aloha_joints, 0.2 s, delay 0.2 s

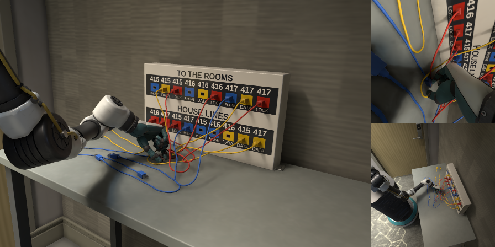R joints 11 18 75 -34 -69 24, 428 -508 863, -33 -55 -76, 86 -51 0, 8, tips 15 30 124, 16 63 125, 6 44 74, -10 40 66, -21 39 60. Torso joints 438. Base. Camera -468 -548 1219, 97 -3 -26, -3 -100 3
[0.184, 0.309, 1.304, -0.589, -1.204, 0.420, 0.09, 0.015, 0.030, 0.124, 0.016, 0.063, 0.125, 0.006, 0.044, 0.074, -0.010, 0.040, 0.066, -0.021, 0.039, 0.060, 0.438, 0.000, 0.000, 0.000]

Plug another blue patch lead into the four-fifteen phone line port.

[0.193, 0.306, 1.292, -0.593, -1.201, 0.420, 0.10, 0.014, 0.028, 0.124, 0.015, 0.066, 0.125, 0.006, 0.044, 0.074, -0.010, 0.041, 0.066, -0.021, 0.039, 0.060, 0.438, 0.000, 0.000, 0.000]
